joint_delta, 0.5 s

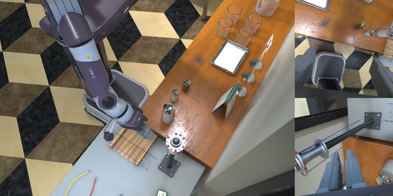R joints 29 30 19 98 -90 -22 -29, 548 -370 328, 62 7 -78, -77 -8 -63, 13. L joints 24 8 -9 135 34 40 135, 378 240 443, 31 -26 -91, 3 -96 28, 94. Torso joints 849. Base. Camera 711 -598 1170, -26 37 -89, 84 54 -2

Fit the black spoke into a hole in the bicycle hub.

R493560603448772504538500 B500500500
